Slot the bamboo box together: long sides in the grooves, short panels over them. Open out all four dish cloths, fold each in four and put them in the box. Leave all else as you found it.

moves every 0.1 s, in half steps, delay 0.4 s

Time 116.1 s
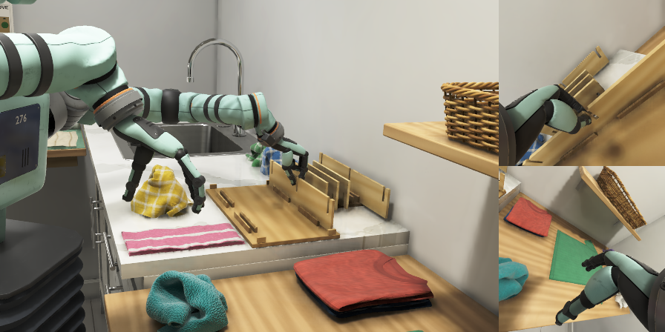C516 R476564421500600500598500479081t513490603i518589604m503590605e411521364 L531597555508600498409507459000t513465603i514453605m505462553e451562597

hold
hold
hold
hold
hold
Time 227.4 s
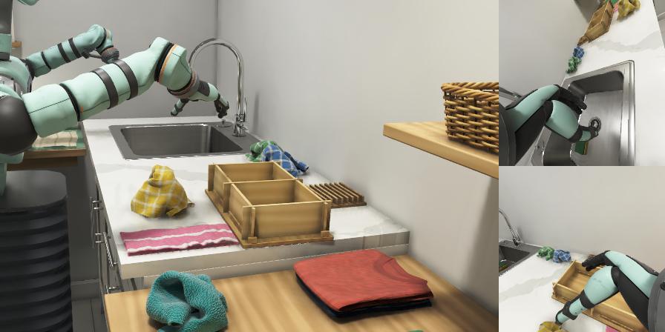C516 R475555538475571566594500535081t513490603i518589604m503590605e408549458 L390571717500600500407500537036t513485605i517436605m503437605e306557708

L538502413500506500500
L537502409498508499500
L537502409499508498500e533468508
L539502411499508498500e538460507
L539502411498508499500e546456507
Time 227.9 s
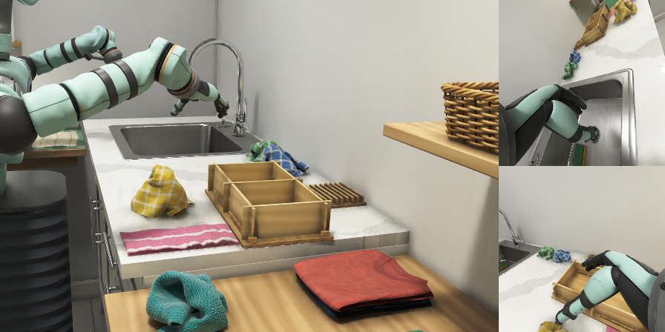C516 R475555538475571566594500535081t513490603i518589604m503590605e408549458 L398572701499600501409499541036t513485605i517436605m503436605e309553709

L539502411498508499500e561486512
L539502411499508498500e578524517
L539502409499508498500e590540514
Re502502501 L539500409499508498500e600542507
R496496499 L539500409498508499500
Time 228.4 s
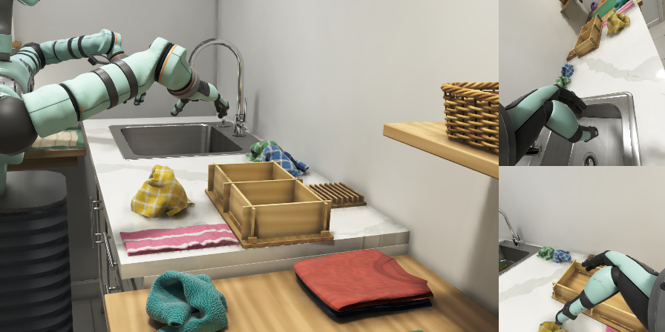C516 R475555537475571566594500535081t513490603i518589604m503590605e408549458 L408574676499600501412499548036t513485605i517436605m503436605e321544712

L537504409498508499500
L537502409501508498500
L539502411501508498500
L539502411498506499500
L535502410498506499500
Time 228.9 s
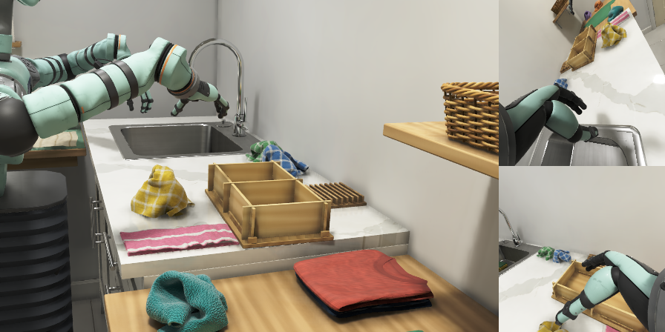C516 R475555538475571566594500535081t513490603i518589604m503590605e409549458 L419575651499600501416499554036t513485605i517436605m503436605e349553712

L529504410499508498500e589516451
L519510408499510498500e580520447
L511514407498510499500e573516444
L504516407498508499500e567514443
L502518407499508498500e564514438
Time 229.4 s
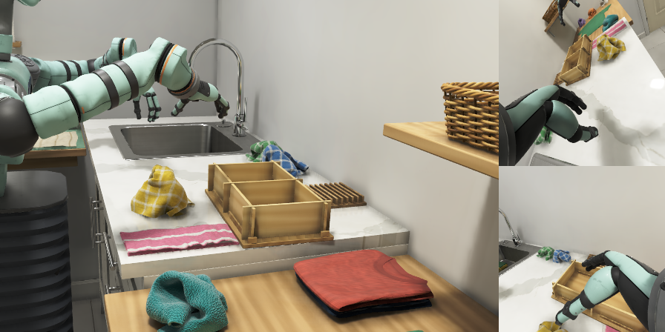C516 R475555537475571566594500535081t513490603i518589604m503590605e409549458 L429577626500600501420499560036t513485605i517436605m503436605e376556701

L502516407499510498500e560512432
L503516405498510499500e554514428
L502516407498508499500e549514425
L501516406500508500500e544514421
L502518407500510500500
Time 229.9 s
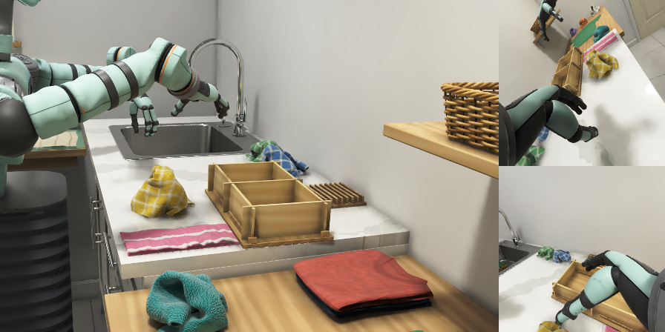C516 R475555537475571566594500535081t513490603i518589604m503590605e409549458 L431582600500600501425499567036t513485605i517436605m503436605e394559684

L502518407499510498500
L502518407499508498500
L504518409498508499500
L506524423498508499500
L507532440
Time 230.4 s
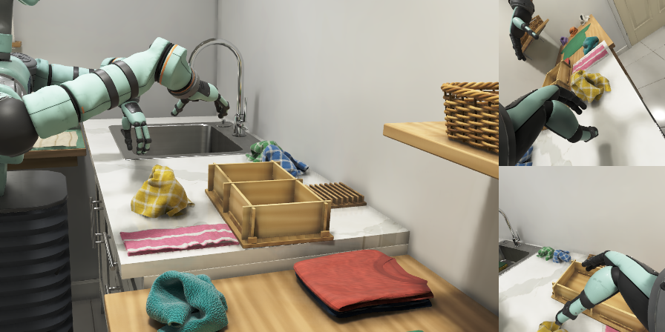C516 R475555537475571566594500535081t513490603i518589604m503590605e408549458 L432588573500600501432499573036t513485605i517436605m503436605e406561661

L506534458
L506528473
L504516487
hold
L498498501
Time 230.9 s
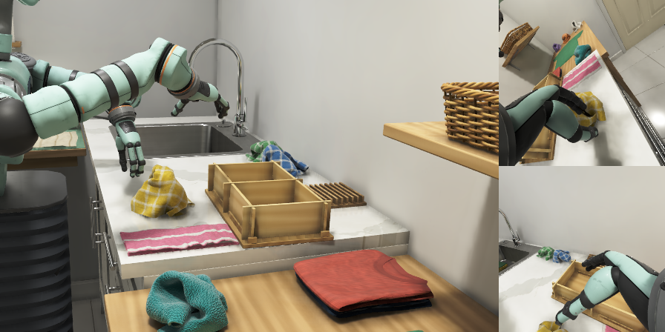C516 R475555537475571566594500535081t513490603i518589604m503590605e408549458 L433596553499600501435499576036t513485605i517436605m503436605e409565643

hold
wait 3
L496498505
hold
hold
hold
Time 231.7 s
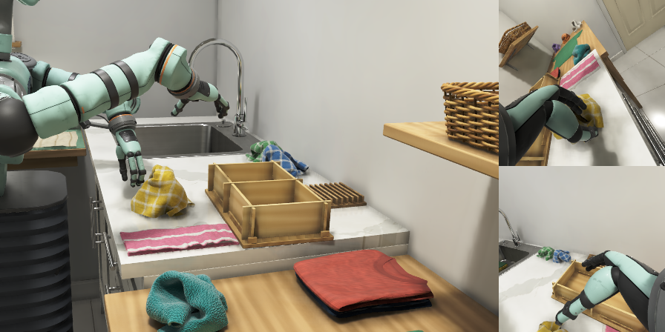C516 R475555537475571566594500535081t513490603i518589604m503590605e408549458 L434599551500600501435499576036t513485605i517436605m503436605e409567641

L498508501
L498522501
L497534503e492534500
L497542503
L498540501
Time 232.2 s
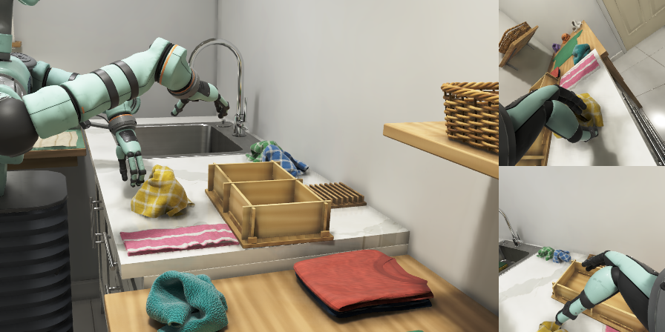C516 R475555537475571566594500535081t513490603i518589604m503590605e408549458 L434600552500600501435499576036t513485605i517436605m503436605e408568642

L498530501
L498520501
L498510501
hold
hold
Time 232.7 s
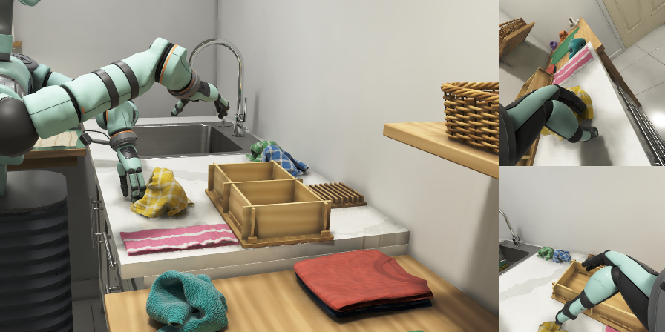C516 R475555537475571566594500535081t513490603i518589604m503590605e409549458 L434610552500600500435499576036t513485605i517436605m503436605e406575642

Lt500496500i500502500m500502500
Lt500494500i500504500m500505500
Lt500494500
Lt500495500i500504500m500504500
Lt500495500i500504500m500504500
Lt500496500m500504501
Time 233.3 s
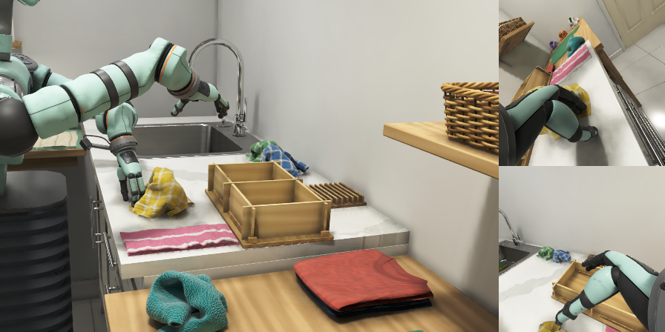C516 R475555537475571566594500535081t513490603i518589604m503590605e409549458 L434612552500600500435500576031t513482605i517438605m503438605e406576642

Lt500496500i501504501m500504501
Lt500495500i501504500m500505500
Lt500495500i500505500m500505500
Lt500495500i500506500m500505500
Lt500495500m500505500
